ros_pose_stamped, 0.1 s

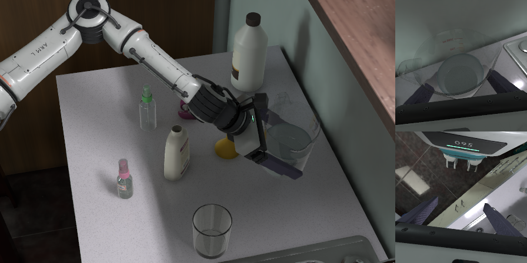R 305 17 1233, 0 0 -100, 0 100 0, 128. L 516 693 1000, 50 55 -67, 66 -74 -12, 115. Camera 903 -213 2063, -40 56 -72, 80 60 2
right_pose: {position: {x: 0.3047, y: 0.0173, z: 1.2326}, orientation: {x: 0.001, y: -1.000, z: 0.000, w: 0.000}}
right_gripper: {position: 0.1280}
left_pose: {position: {x: 0.5165, y: 0.6931, z: 0.9996}, orientation: {x: -0.862, y: -0.304, z: -0.357, w: 0.193}}
left_gripper: {position: 0.1154}

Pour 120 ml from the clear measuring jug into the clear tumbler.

right_pose: {position: {x: 0.3043, y: 0.0164, z: 1.2328}, orientation: {x: 0.000, y: -1.000, z: -0.001, w: -0.001}}
left_pose: {position: {x: 0.5143, y: 0.6734, z: 1.0056}, orientation: {x: -0.882, y: -0.234, z: -0.357, w: 0.197}}
left_gripper: {position: 0.1054}
